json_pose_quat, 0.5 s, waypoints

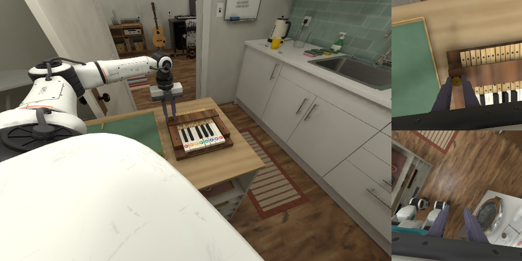R 310 -290 1075, 0 1 -100, -1 -100 -1, 40. L 397 549 903, 0 0 -100, 92 -40 0, 24. Base. Head 48 44. Camera 124 61 1349, 48 53 -70, 75 -67 0
{"right": {"position": [0.310, -0.290, 1.075], "rotation": [0.003, -1.000, 0.003, -0.001], "gripper": 0.040}, "left": {"position": [0.397, 0.549, 0.903], "rotation": [0.000, -0.838, -0.546, 0.001], "gripper": 0.024}, "base": [0.000, 0.000, 0.000], "head": [0.842, 0.771]}

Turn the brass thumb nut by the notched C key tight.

{"left": {"position": [0.397, 0.549, 0.902], "rotation": [0.001, -0.999, -0.036, 0.001], "gripper": 0.000}}
